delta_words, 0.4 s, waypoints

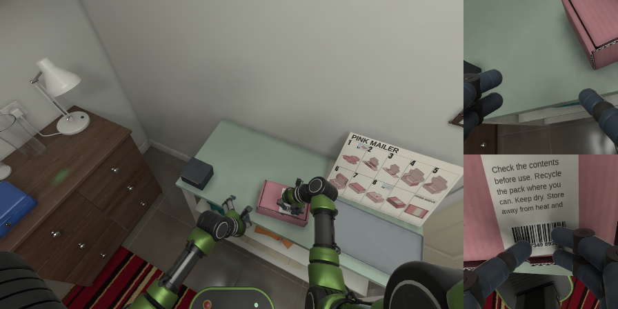R 232 904 356, 3 100 3, 96 -2 -29, 18, tips 0 -17 146, 12 18 147, -12 18 147. L 22 849 338, 15 66 74, 69 46 -56, 69, tips 0 44 145, 12 -42 147, -12 -42 146. Base. Head 0 54. Camera 987, -1 82 57, 100 1 0

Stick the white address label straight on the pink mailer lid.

R right 1 up 2 away 5 close 13t500505500i500494500m500493500 L right 0 open 1t500501500i500500500m500500500 B500500500
